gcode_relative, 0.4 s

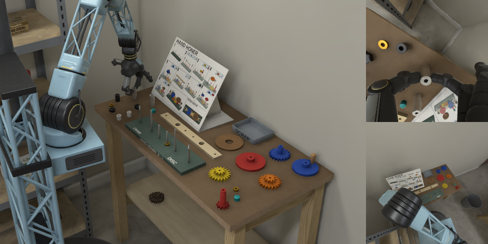R 521 444 43, 5 3 -100, 79 61 6, 18, tips 0 -24 157, 30 115 164, 0 17 159, -30 115 165. Base. Camera -333 -1745 1321, 39 76 -53, 89 -46 0

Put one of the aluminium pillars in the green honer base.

G91 G1 X-7.9 Y-28.5 Z57.1 A0.0 B0.0 C-4.8 S0.9
M100 (index) 0.0 -9.0 5.7
M100 (ring) 0.0 -9.0 5.7
